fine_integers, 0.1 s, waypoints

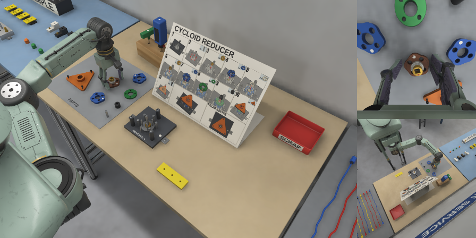R 689 364 23, 0 0 -100, -99 11 0, 66. Base. Camera 198 -431 831, 48 42 -77, 64 -76 -2
68893,36408,2290,-20979,23382,-26,6635,0,0,0

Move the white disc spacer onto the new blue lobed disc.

68874,36507,2842,-20954,23364,-61,5541,2,23,2
